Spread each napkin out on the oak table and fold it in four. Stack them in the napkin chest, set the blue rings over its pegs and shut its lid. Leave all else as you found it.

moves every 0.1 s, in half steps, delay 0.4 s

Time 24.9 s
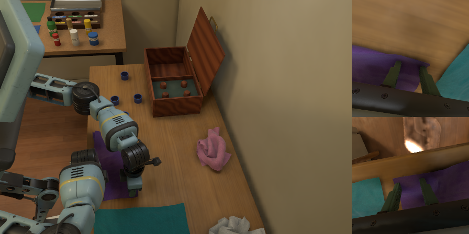C548 R449744364508600502479500598039e451666291 L477744370490600498521500402040e432688429

R502506498500500500497 L500506502500500500497
hold
R500506498498500500497 L500506500502500502497
hold
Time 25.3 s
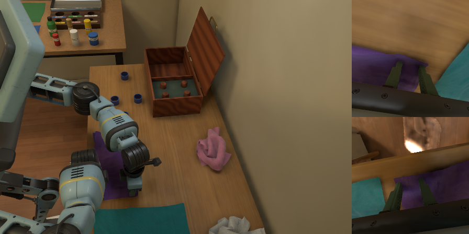C548 R449744364508600502479500598032e451666291 L477744370491600498521500402032e432688429

R502506500500500500497 L500506502500500500497
hold
R500506498500500500497 L502506502502500502497
hold
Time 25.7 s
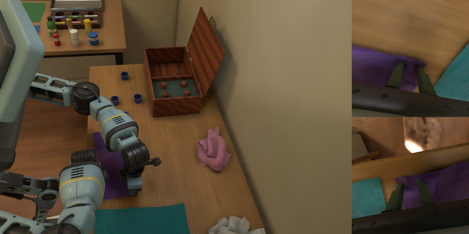C548 R449744364509600502478500598027e451666291 L477744370490600498521500402027e431688429

R500506498498500500497 L500506500502500500497
L500506502
R502506498500500500497 L500506502500500502497
hold
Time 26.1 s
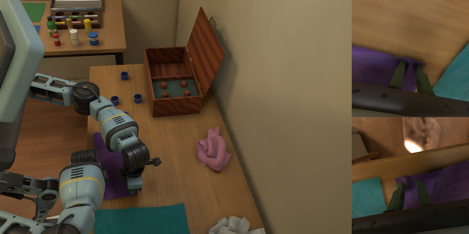C548 R449744364509600502478500598025e451666290 L477744370490599498521500402024e431688428

R500506498500500500497 L500506502502498500497
hold
R500506500498500500497 L500506502500500500497
hold
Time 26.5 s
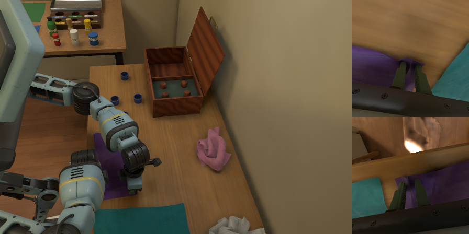C548 R449744364509600502478500598020e451666290 L477744370490599498521500402019e431688429

R502506498500500502497 L502506502502500502497
hold
R500506498500502500497 L500506502500500500497
L500506502500500500500
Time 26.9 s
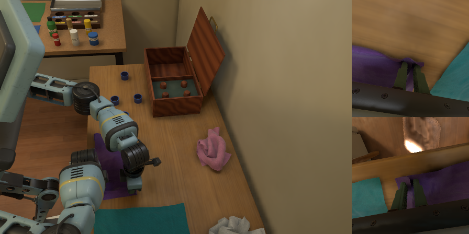C548 R449744364509600502478500598015e451666291 L477744370491600497521499402014e432688429

R500506500498500500497 L500506502500500500497
hold
R500506500500500500497
L502506500502500502497
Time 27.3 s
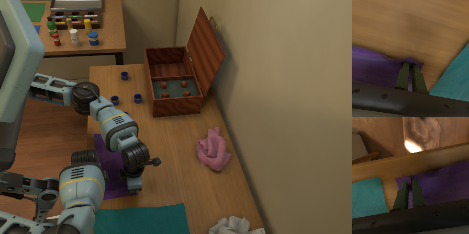C548 R449744364508600502479500598010e451666290 L477744370490600498521500402009e432688429

hold
L500506500500500500500
hold
R500506500500500500507
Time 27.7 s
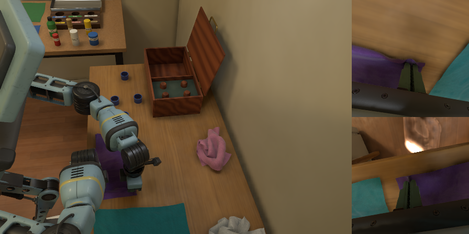C548 R449744364509600501479500598002e451666291 L477744370490599498521500402002e431688429

L502506500500500500507
hold
hold
hold
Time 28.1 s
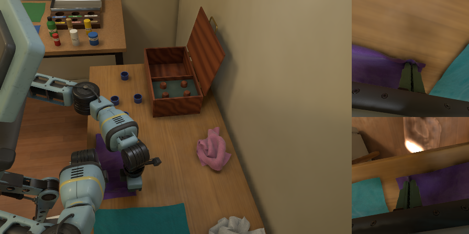C548 R449744364509600501479500598002e451666291 L476744370490600498521500402002e432688429

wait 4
R500500500500500502540
R500492500500500502540
R502486498500500500538
R500482498
R500488496502500500500 L500506500
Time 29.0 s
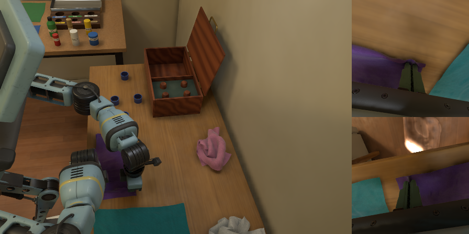C548 R449744364508600501479500598010e451666290 L477744370491600498521500402002e432688429

R502496492506500500500
R504500490
R504502492504500502500
R502502496
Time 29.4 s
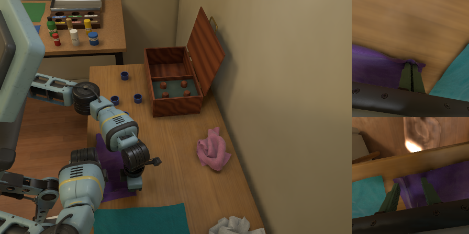C548 R449741364508600502479500598048e450665289 L477744370491600498521500402002e432688429

hold
hold
R500514500
R500528500e506508506
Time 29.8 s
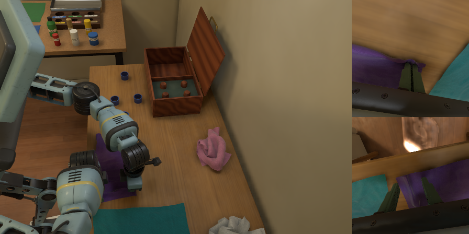C548 R450741362508600505479497598048e449666285 L477744370491600498521500402002e432688429

R500522500
hold
hold
hold
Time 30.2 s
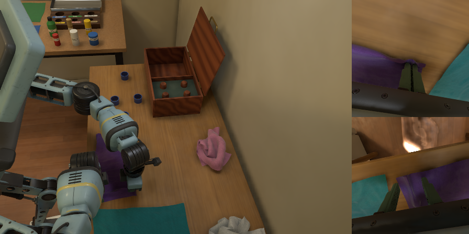C548 R450744362507600505479497598048e449667286 L477744370491600498521500402002e431688429

R500498500 Le504510500
R500490498
R502490492
R507494486
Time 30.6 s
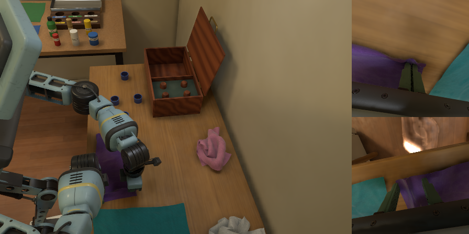C548 R450744362508600505479497598048e450667286 L477744370491600498521500402002e431687429

R505506488
R502512496
R500512500
R500510500
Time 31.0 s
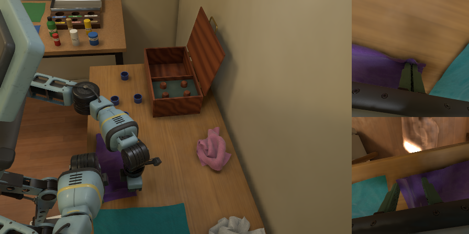C548 R450743360508600505479497598048e449667284 L477744370491600498521500402002e431688429

hold
hold
R500506506500500500497
R497506512
